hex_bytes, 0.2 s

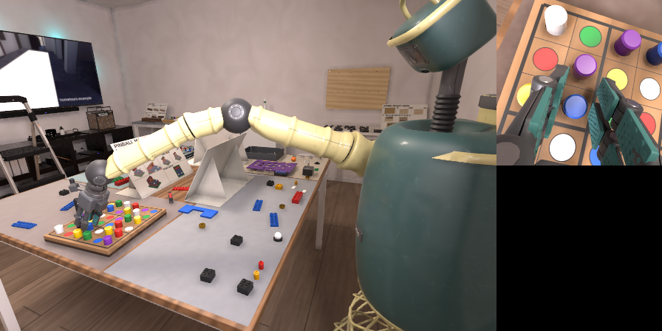R -601 460 822, -49 86 17, 34 0 94, 34. Base. Camera 520, -1 30 95, 100 3 0

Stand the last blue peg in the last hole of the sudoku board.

84280379A800800800B30800800800
